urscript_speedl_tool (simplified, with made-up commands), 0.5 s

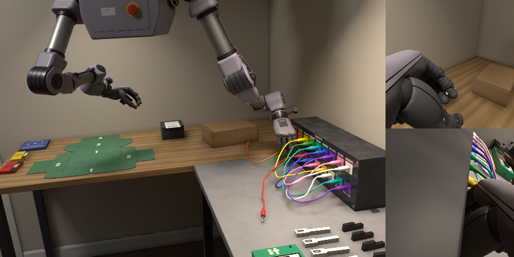R 368 528 1336, 7 100 -6, 7 -6 -100, 21, tips 15 29 125, 22 64 125, 5 64 125, -11 41 64, -27 38 58. L -279 344 1557, 66 75 -6, -32 21 -92, 22, tips 15 -28 124, 22 -65 125, 5 -66 125, -11 -40 66, -27 -38 59. Base. Camera 596, -2 29 96, 100 6 0

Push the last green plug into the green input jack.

right: speedl(in_tool([-0.017, 0.001, 0.001, 0.00, 0.02, 0.01]), a=5)
right: rq_move(232)
right: set_thumb([0.000, 0.012, 0.000])
right: set_index([0.001, -0.010, 0.000])
right: set_middle([0.000, -0.010, 0.000])
right: set_ring([0.000, -0.001, 0.003])
right: set_little([0.000, 0.000, 0.002])
left: speedl(in_tool([0.000, 0.000, 0.000, 0.00, 0.00, 0.00]), a=5)
left: rq_move(196)
left: set_thumb([0.000, 0.000, 0.000])
left: set_index([0.000, 0.000, 0.000])
left: set_middle([0.000, 0.000, 0.000])
left: set_ring([0.000, 0.000, 0.000])
left: set_little([0.000, 0.000, 0.000])
set_base([0.000, 0.000, 0.000])
